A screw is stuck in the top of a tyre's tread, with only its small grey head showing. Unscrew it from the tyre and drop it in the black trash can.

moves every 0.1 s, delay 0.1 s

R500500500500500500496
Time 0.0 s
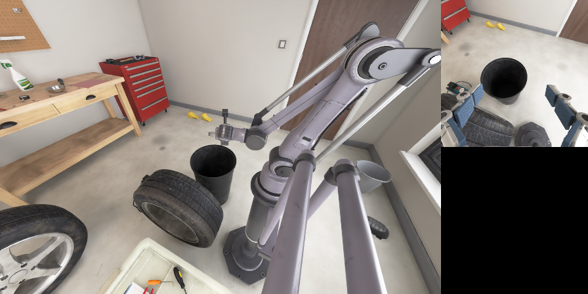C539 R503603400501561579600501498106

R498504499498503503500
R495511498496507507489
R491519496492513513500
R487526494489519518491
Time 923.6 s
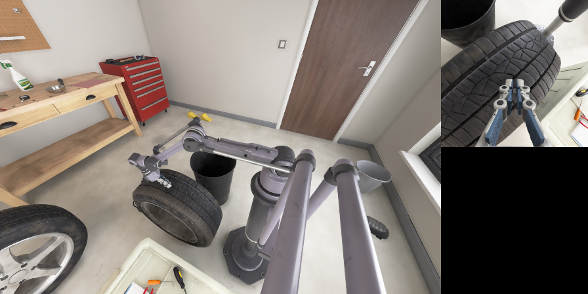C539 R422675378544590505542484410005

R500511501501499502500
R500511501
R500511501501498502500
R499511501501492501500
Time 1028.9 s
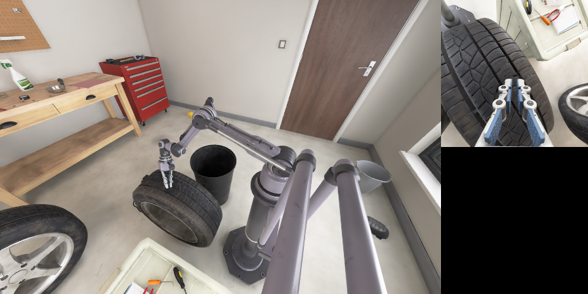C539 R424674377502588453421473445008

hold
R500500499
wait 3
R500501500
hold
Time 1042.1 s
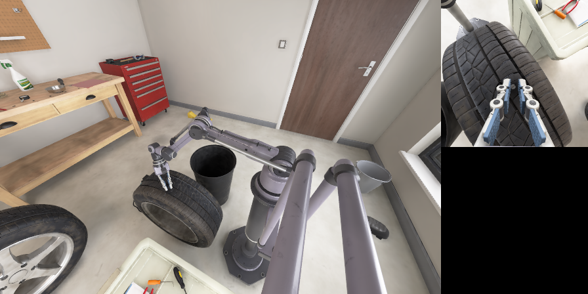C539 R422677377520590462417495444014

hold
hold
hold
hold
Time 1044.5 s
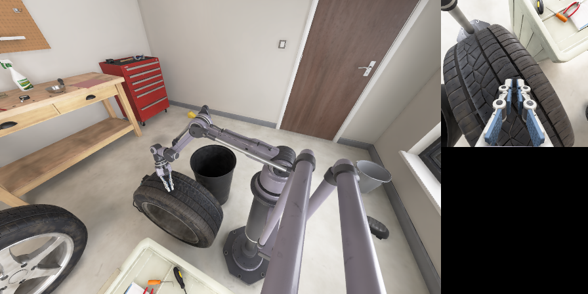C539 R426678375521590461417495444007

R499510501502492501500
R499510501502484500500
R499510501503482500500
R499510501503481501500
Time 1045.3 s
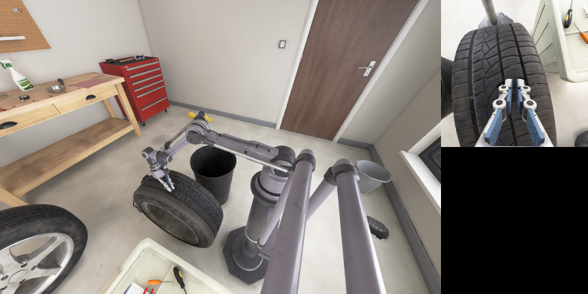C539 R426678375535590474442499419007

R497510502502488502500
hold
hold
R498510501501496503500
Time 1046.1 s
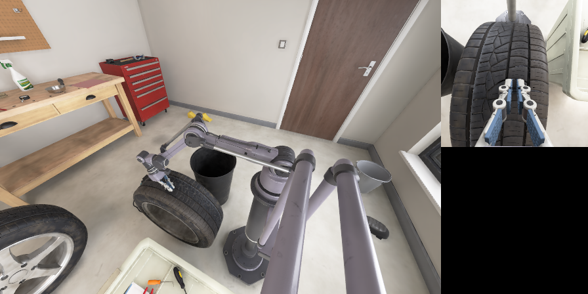C539 R426678375540591488468502405007

R498510501502490502500
R498510501501493503500
hold
hold
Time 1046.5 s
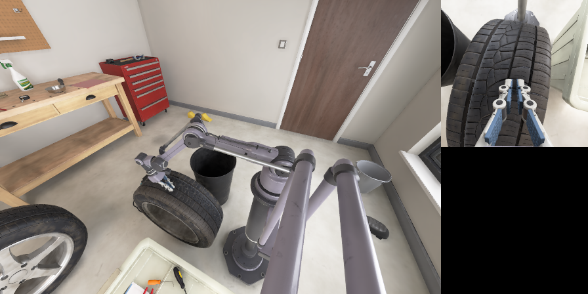C539 R427678375541591493479502402007

R498510501501496502500
R499510501501492503500
R499510501501490503500
R499510501501489502500
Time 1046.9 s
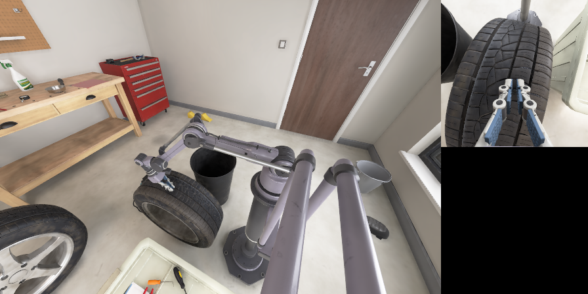C539 R427678375541591496484503401007

R499510501501490502500
R499510501501491502500
R499510501501493502500
hold
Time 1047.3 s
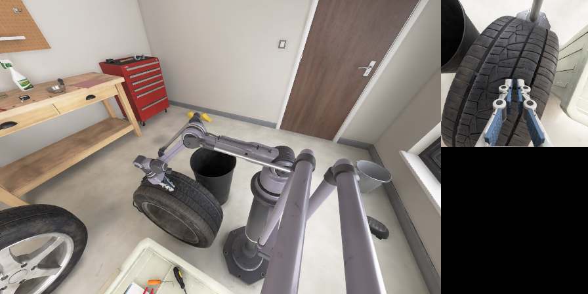C539 R427678375541591503498504400007

hold
R499506500500499502510
R499502500500499502506
R499499501
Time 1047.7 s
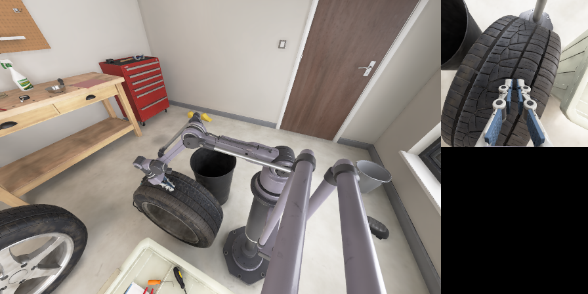C539 R427678375540591504500505400012

R499496500499500501496
R500491500
R500487500
R500491500
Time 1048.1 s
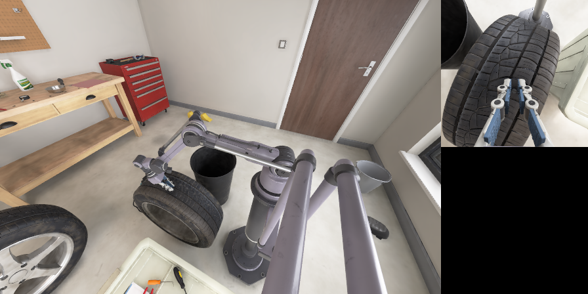C539 R427677375539592504500504400012

R500497500
hold
hold
R500499500
R500498500500501500500
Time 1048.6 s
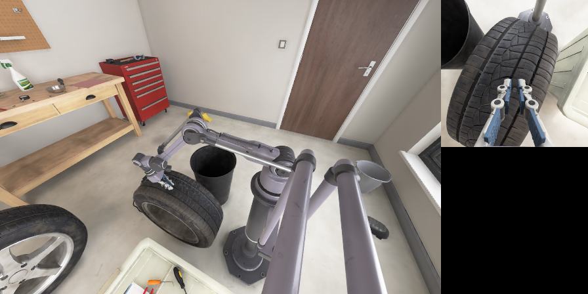C539 R427674375539592504500504400012

R500498500498506501500
R501498500496513501500
R501499501493522502500
R501500501490529503500
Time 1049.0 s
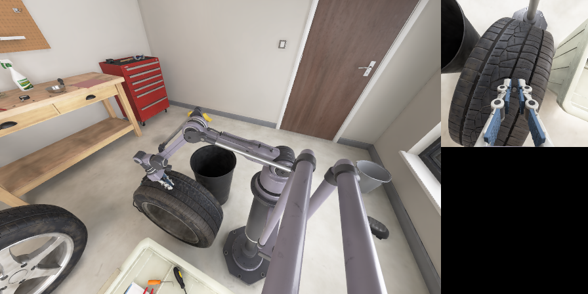C539 R427673375538592497490501400012

R501500501489534504500
R502500500489536505500
R502500500490533506500
R501501500492529506500
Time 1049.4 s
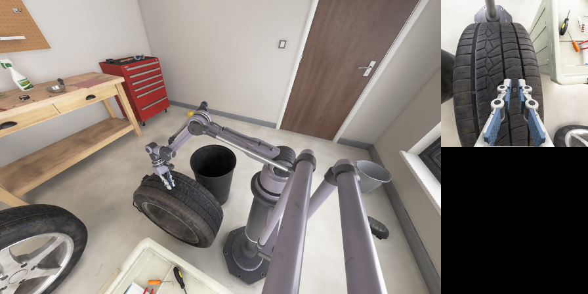C539 R427673375524591467445485418012

R501501500494522505500
R501502500496514503500
R500503500498507502500
hold
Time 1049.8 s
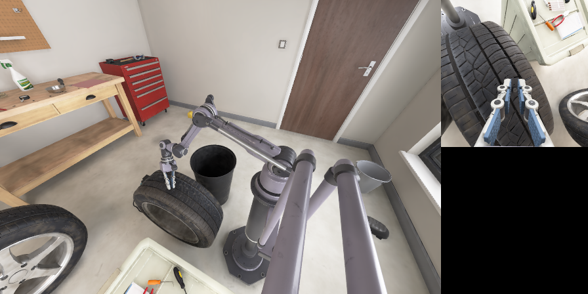C539 R428673375505589454423474441012

R500502500
R500501500
hold
hold
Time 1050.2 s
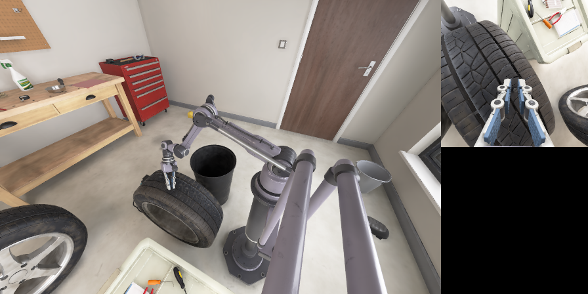C539 R428674375502588453421472445012

R499500501500500500497
R498500501
R499500500
R501501498
hold
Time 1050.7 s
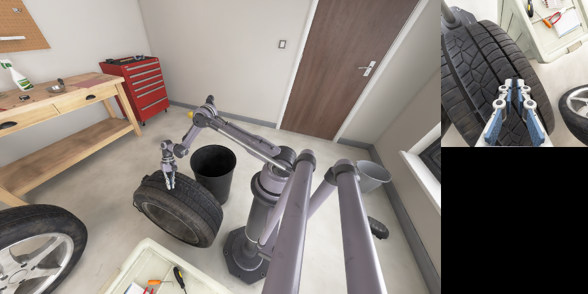C539 R427674376502588453421472445008

hold
hold
R499499502
hold
hold
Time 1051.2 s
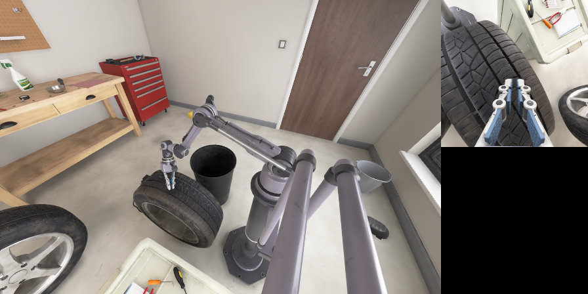C539 R427674375502588453421472445008

R501501499
hold
hold
hold
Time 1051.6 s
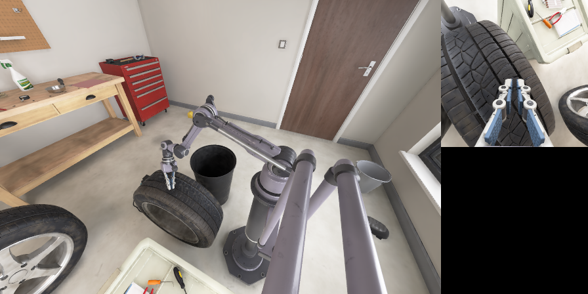C539 R428674375502588453421472445008

R499500501
R498499501
R500500500
R501501498
hold
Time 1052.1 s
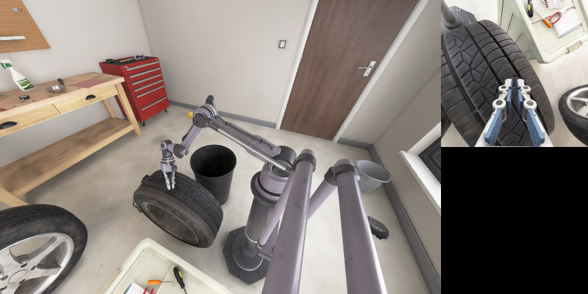C539 R427674376502588453421472445008

hold
hold
R500499501
R499499502
R500500501
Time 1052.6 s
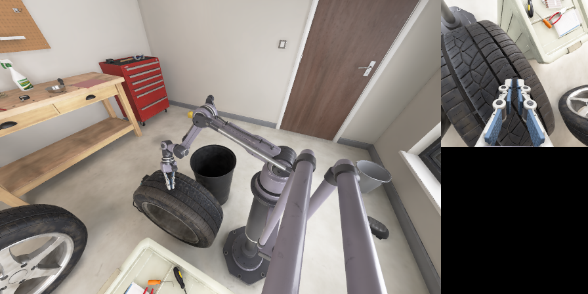C539 R427674375502588453421472445008

R501501499
hold
hold
hold
R499500501
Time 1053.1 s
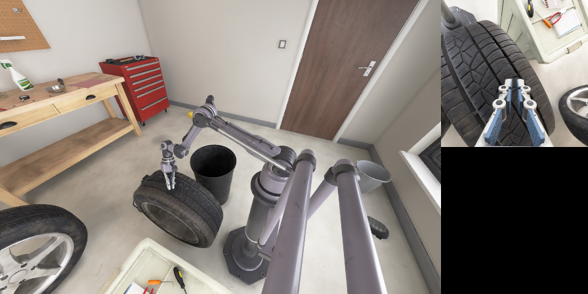C539 R428675375502588453421472445008

R499499502
R500500500
R501501498
hold
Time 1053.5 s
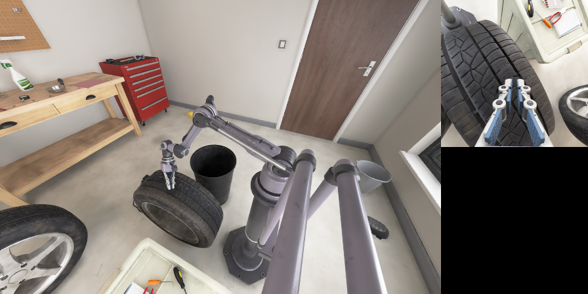C539 R427674376502588453421472445008

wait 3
R500501500
hold
R500502500
R500502501
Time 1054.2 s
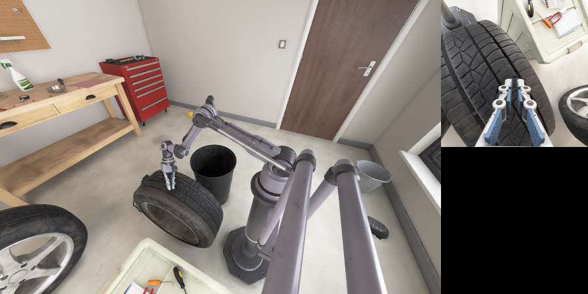C539 R428675375502588453421472445008

R500503502
R500504502
R500504502
hold
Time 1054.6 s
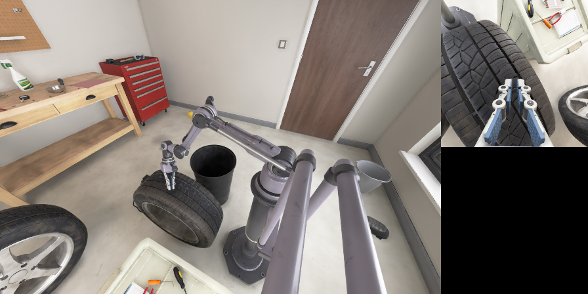C539 R427675375502588453422472445008

R500504502
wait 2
R500500501
R500497501
R500496501
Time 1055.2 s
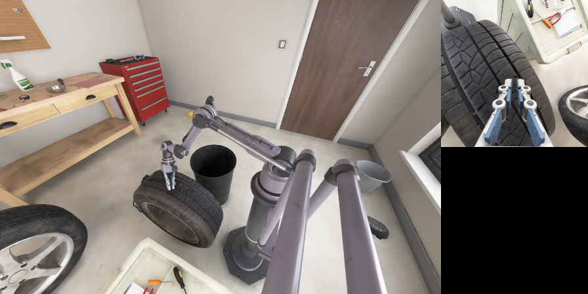C539 R427675375502588453422472445008

R499498502
R500500500
R501501499
hold
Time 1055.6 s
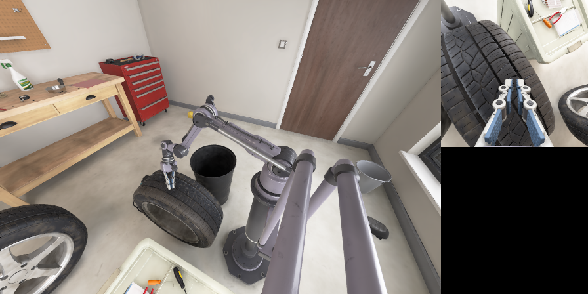C539 R428674376502588453421472445008

R501500499
hold
hold
R498500501
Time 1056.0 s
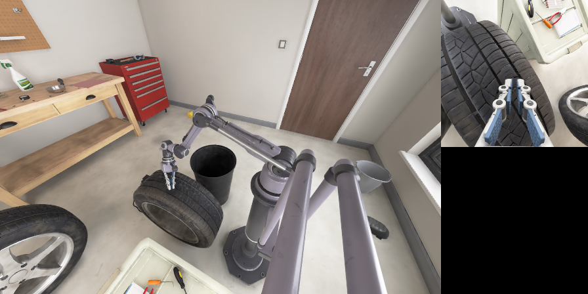C539 R428675375502588453421472445008

R498499502
R499500500
R501501499
hold
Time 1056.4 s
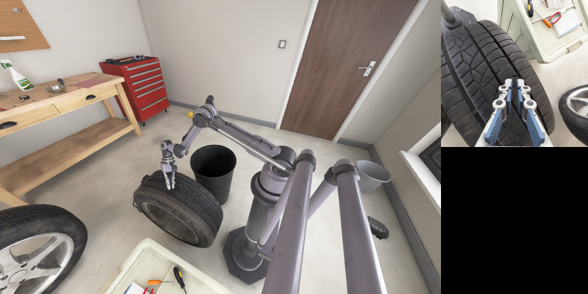C539 R427674376502588453421472445008

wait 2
R499499500
R499499501
R500500500
R501501499
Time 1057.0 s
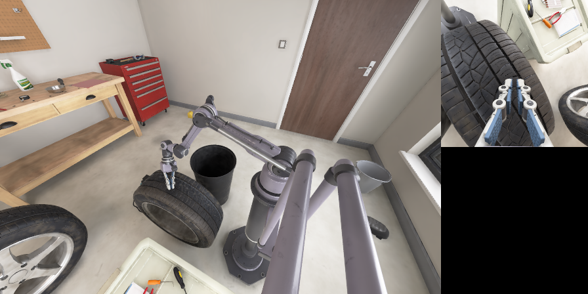C539 R427674376502588453421472445008

hold
hold
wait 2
R500501500
R500502500
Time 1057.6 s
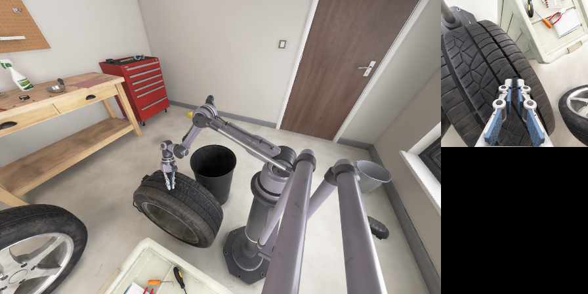C539 R427675375502588453421472445008

R500502500
R500502501
R500503501
R500504502
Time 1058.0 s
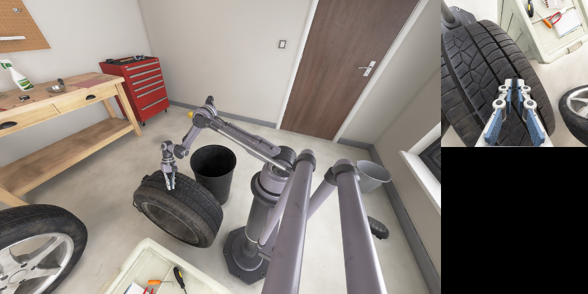C539 R427675375502588453422472445008

R500504502
R500504502
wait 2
R500500501
R500497500
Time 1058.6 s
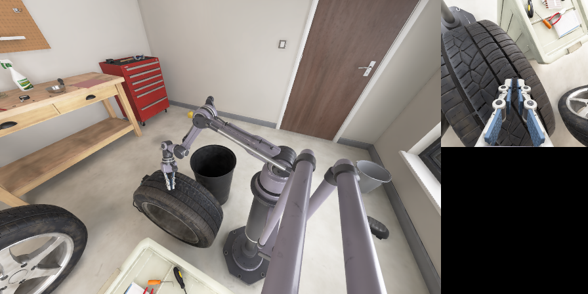C539 R427675375502588452422472445008

R500497501
R499499501
R500500500
R501500499
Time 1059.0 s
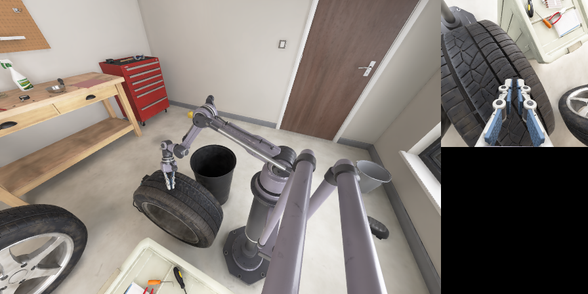C539 R427674376502588453421472445008

R501500498
hold
R500500500
hold
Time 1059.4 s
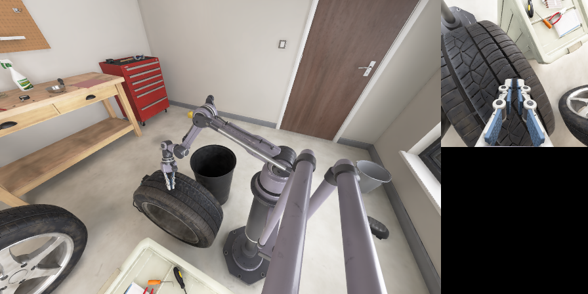C539 R428675375502588453421472445008

hold
R499500502
R499500503
R500500501
R501500498
hold
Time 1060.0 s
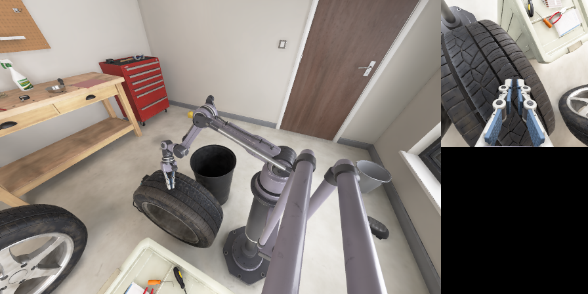C539 R427675376502588453421472445008

hold
hold
R499500501
R499500502
R500500501
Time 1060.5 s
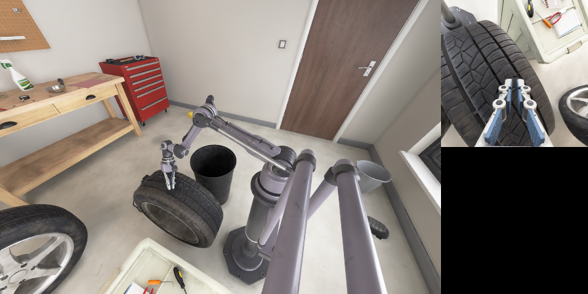C539 R427675376502588453421472445008

R501500499
R501501498
hold
hold
